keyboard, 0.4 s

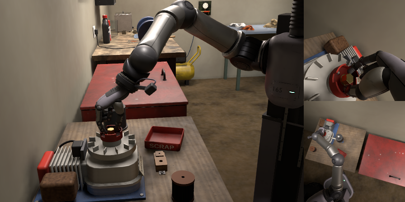R -117 342 708, 0 100 0, -97 0 -25, 10, tips 7 23 105, 19 55 105, 6 38 59, -8 35 51. Base. Camera 502, -1 35 94, 100 3 0

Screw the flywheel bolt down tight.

> x10 thumb 7 14 -2 index -4 -13 -3
